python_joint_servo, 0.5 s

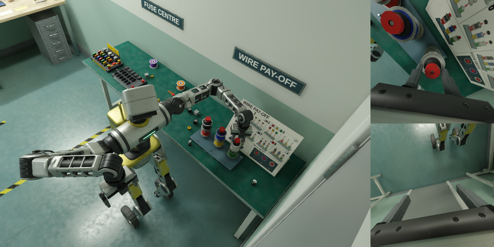R joints -4 128 40 111 -42 102 -138, 296 -274 437, 0 0 -100, 0 100 0, 110. L joints 37 86 -32 107 -92 95 151, 361 443 182, 0 0 -100, 75 66 0, 45. Torso joints 428. Base. Camera 712 -397 1315, -44 47 -77, 70 72 4
right.servo_j([-0.074, 2.229, 0.702, 1.938, -0.727, 1.775, -2.410])
right.gripper.move(0.110)
left.servo_j([0.643, 1.493, -0.566, 1.862, -1.607, 1.665, 2.630])
left.gripper.move(0.045)
torso.move(0.428)
base.move(0.000, 0.000, 0.000)

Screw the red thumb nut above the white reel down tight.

left.servo_j([0.640, 1.493, -0.563, 1.863, -1.607, 1.665, 2.931])
left.gripper.move(0.005)
